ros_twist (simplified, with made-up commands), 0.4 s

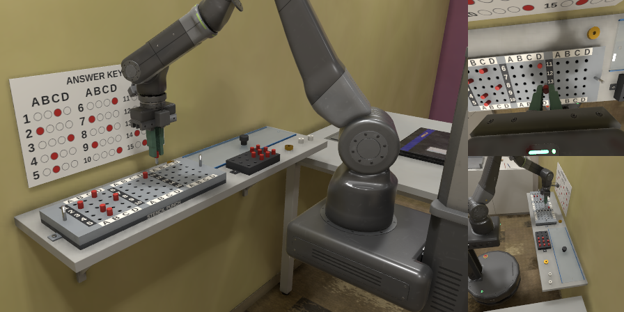R 551 166 115, 0 -1 -100, -1 -100 1, 11. Base. Camera -270 814 498, 61 -71 -36, -76 -65 1

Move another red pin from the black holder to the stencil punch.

twist: {linear: {x: 0.024, y: 0.187, z: -0.069}, angular: {x: 0.00, y: 0.01, z: 0.00}}
gripper: {position: 0.007}
cmd_vel: {linear: {x: 0.000, y: 0.000}, angular: {z: 0.000}}
